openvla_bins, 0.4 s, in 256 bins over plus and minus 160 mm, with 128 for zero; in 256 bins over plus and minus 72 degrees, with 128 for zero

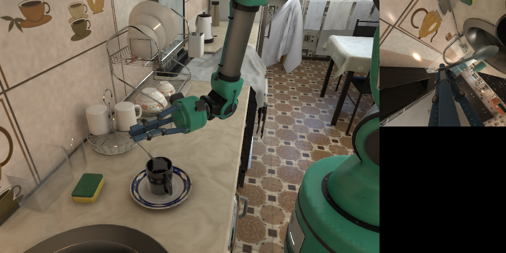R -138 17 678, -80 31 -51, -1 85 53, 15. Camera 607, 0 -85 -53

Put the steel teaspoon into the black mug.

136 152 150 128 128 128 14
